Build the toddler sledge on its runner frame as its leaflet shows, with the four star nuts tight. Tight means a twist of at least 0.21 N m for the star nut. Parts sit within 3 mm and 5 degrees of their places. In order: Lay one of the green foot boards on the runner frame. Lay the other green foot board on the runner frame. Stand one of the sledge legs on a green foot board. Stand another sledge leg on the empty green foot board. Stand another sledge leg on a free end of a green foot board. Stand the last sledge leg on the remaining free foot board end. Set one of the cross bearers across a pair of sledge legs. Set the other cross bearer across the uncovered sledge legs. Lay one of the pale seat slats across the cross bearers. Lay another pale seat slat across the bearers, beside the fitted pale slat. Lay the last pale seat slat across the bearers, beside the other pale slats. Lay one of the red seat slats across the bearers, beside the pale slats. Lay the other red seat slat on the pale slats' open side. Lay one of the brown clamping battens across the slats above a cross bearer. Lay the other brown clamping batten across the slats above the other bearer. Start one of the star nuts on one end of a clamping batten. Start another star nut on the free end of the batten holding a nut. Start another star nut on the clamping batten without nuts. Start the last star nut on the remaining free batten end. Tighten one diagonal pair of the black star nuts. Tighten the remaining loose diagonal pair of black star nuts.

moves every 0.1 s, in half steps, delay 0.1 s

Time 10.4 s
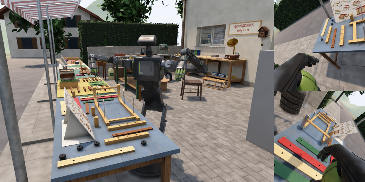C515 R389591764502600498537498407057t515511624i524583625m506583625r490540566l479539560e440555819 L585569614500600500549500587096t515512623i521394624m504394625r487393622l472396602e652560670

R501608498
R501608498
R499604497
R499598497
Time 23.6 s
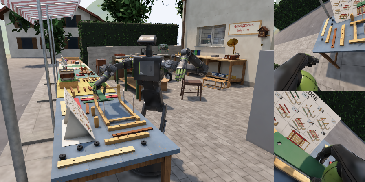C515 R428602616499600502407500464042t516516624i525572625m507572624r490543556l478542551e425564697 L585570613500600500549500587096t515512623i521394624m504394625r487393622l472396602e652560670

hold
hold
R499512502
R498528503e501506498
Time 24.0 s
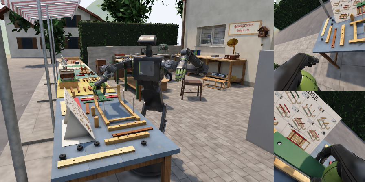C515 R428602616499600502407500464042t516516624i525572625m507572624r490543556l478542551e425564697 L585570613500600500549500587096t515512623i521394624m504394625r487393622l472396602e652560670

R498548503
R496560502
R498568503
R499566502
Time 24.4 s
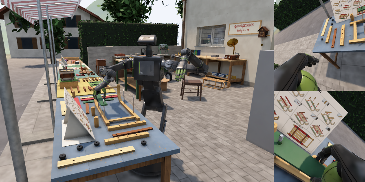C515 R428614616499600502407500464042t516516624i525572625m507572624r490543556l478542551e425568697 L585570613500600500549500587096t515512623i521394624m504394625r487393622l472396602e652560670

R499568502
R498568503t503544485m499480493
R498564503
R499560502e510522499
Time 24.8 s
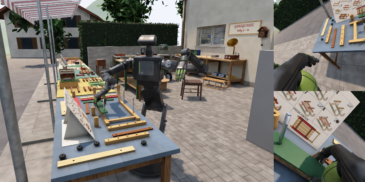C515 R428629616499600502407500464042t516516624i525572625m507572625r490543556l478542551e427576698 L585570613500600500549500587096t515512623i521394624m504394625r487393622l472396602e652560670

R499546502499498502500
R498530503
R498512503500500500500
hold
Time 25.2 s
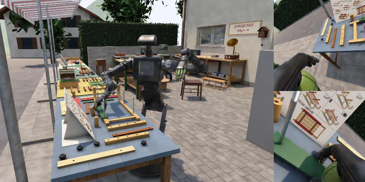C515 R428638616499600502407499463042t516516624i525572625m507572625r490543556l478542551e428580698 L585570613500600500549500587096t515512623i521394624m504394625r487393622l472396602e652560670

hold
hold
Rt501524495i498488497m499490497
Rt500501500i500500501m500499500
Rt500498500i500502500m500502500
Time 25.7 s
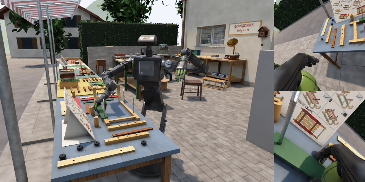C515 R428638616499600502407500463042t516515624i525572625m507572625r490543556l478542551e428580698 L585570613500600500549500587096t515512623i521394624m504394625r487393622l472396602e652560671

Rt500497500i500504500m500504500
Rt500492499i500510499m500511500r500499502l500499501
R499500502t499494499i500510500r500500504l501497503
Rt499498500i499506500m500506500r500499505l501498505
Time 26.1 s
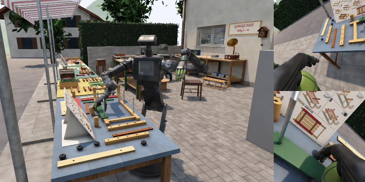C515 R428638616499600502407500463056t516509624i525580625m507580625r490543557l478541551e428580698 L585570613500600500549500587096t515512623i521394624m504394625r487393622l472396602e652560670

Rt499502500i499501500r500499503
R501488503t500504500r500497504
R501474503t500503500r500498503l500500502
R498450503r500499503
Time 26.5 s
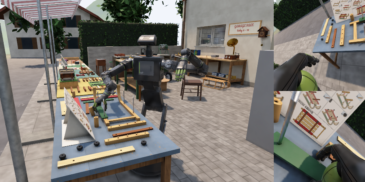C515 R428637616499600502407500463059t515510624i524583625m507583625r490540562l478539556e428580698 L585570613500600500549500587096t515512623i521394624m504394625r487393622l472396602e652560670

R498424506r500500502l500500502
R498404511500496500500r500500502
R496396517500492500500l501500502e475450510
R493398529500488500500
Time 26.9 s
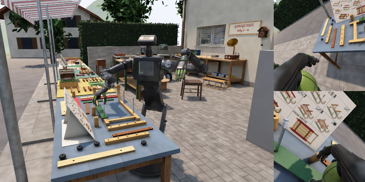C515 R428620617499600502408499461058t515511624i524583625m507583625r490540565l478539558e425574699 L585570613500600500549500587096t515512623i521394624m504394625r487393622l472396602e652560670

R490402544500482500500
R487414561501474498500
R481430573501468498500
R478450581500464500500
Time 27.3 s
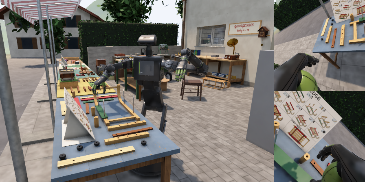C515 R425601627498600501415499447058t515511624i524583625m507583625r490540566l479539559e416565707 L585570613500600500549500587096t515512623i521394624m504394625r487393622l472396602e652560670

R478470584500462500500
R480484585501462498500e459488602
R479494582499464497500e465488611
R479498582499464497500
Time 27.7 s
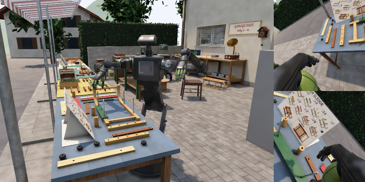C515 R421595645498600500433499426058t515511624i524583625m507583625r490540566l479539559e406562728 L585570613500600500549500587096t515512623i521394624m504394625r487393622l472396602e652560670

R479500582501462498500
R479500582500462500500
R479498582498464499500
R478498584499464497500
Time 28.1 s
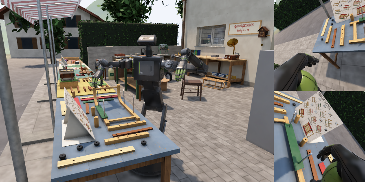C515 R416595662498600499456499410058t515511624i524583625m507583625r490540566l479539559e402560753 L585570613500600500549500587096t515512623i521394624m504394625r487393622l472396602e652560670

R479498582501462498500
R479500582501462498500
R479500582500462500500
R479498582500464500500
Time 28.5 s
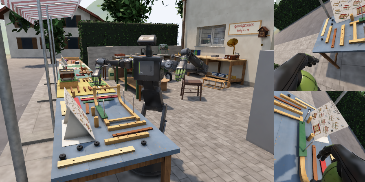C515 R412595680500600499482499402058t515511624i524583625m507583625r490540566l479539559e406554777 L585570613500600500549500587096t515512623i521394624m504394625r487393622l472396602e652560671

R479498582500464500500
R479500582501462498500
R479500582501462498500e536488555
R482504579500464500500
